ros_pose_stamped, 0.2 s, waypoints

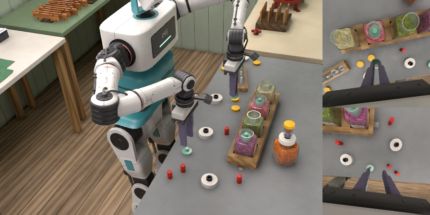R 340 -240 109, 0 0 -100, 0 -100 0, 46. L 406 100 116, 0 -1 -100, 0 -100 1, 14. Base. Camera 825 -1224 1096, -41 68 -61, 89 46 -8
right_pose: {position: {x: 0.3400, y: -0.2400, z: 0.1094}, orientation: {x: 1.000, y: 0.002, z: 0.001, w: 0.000}}
right_gripper: {position: 0.0459}
left_pose: {position: {x: 0.4057, y: 0.0996, z: 0.1159}, orientation: {x: 1.000, y: 0.000, z: -0.001, w: 0.003}}
left_gripper: {position: 0.0141}
base: {forward: 0.0000, left: 0.0000, turn_left: 0.000}

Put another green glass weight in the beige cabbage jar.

right_pose: {position: {x: 0.3401, y: -0.2399, z: 0.1095}, orientation: {x: 1.000, y: 0.002, z: 0.001, w: 0.001}}
left_pose: {position: {x: 0.4400, y: 0.1313, z: 0.1365}, orientation: {x: 1.000, y: 0.000, z: 0.000, w: 0.001}}
left_gripper: {position: 0.0002}
